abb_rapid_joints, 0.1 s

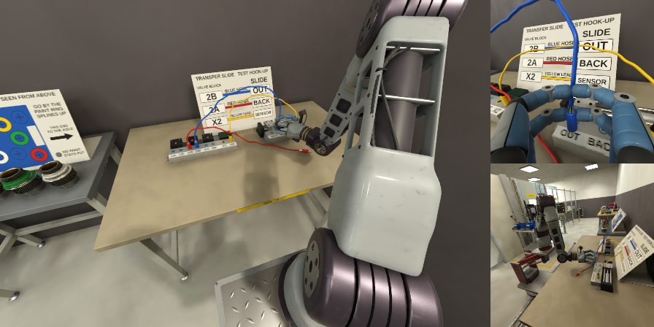R joints 35 47 119 122 77 -76, 891 -183 119, 93 35 -10, 35 -94 -4, 0, tips 19 -7 128, 18 7 129, -18 11 127, -18 -13 128. Torso joints 420. Base. Head -17 46. Camera 284 166 532, 67 -21 -72, -30 -95 0
MoveAbsJ [35.4,47.1,119.1,122.1,77.0,-75.9], vmax, fine, tool0;
g_MoveTo 0.0;
Set_thumb [18.5,-6.7,128.0];
Set_index [18.4,6.6,129.4];
Set_middle [-18.4,10.9,127.4];
Set_ring [-18.4,-13.5,128.0];
Set_torso [419.9];
Set_base [0.0,0.0,0.0];
Set_head [-17.3,45.8];

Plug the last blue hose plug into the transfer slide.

MoveAbsJ [32.0,50.1,116.8,128.7,79.4,-79.8], vmax, fine, tool0;
Set_thumb [18.7,12.1,113.3];
Set_index [18.4,-23.7,102.7];
Set_middle [-18.4,-18.0,105.4];
Set_ring [-18.4,17.3,105.0];
Set_base [0.0,0.2,0.0];
Set_head [-17.4,45.8];
